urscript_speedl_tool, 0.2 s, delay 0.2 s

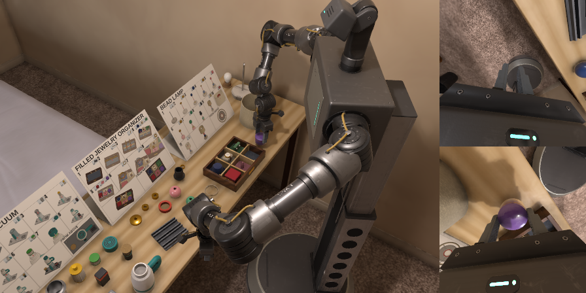R 213 1345 1405, -1 100 0, 43 0 -90, 57. L -32 1278 731, 0 100 0, -1 0 100, 20. Base. Camera 1410, 1 71 70, 100 -1 0

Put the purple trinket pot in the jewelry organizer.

speedl(in_tool([-0.120, 0.089, -0.103, -0.01, 0.01, 0.39]), a=5) # right
rq_move(137) # right
speedl(in_tool([0.000, 0.000, 0.000, 0.00, 0.00, 0.00]), a=5) # left
rq_move(209) # left
set_base([0.000, 0.000, 0.00])
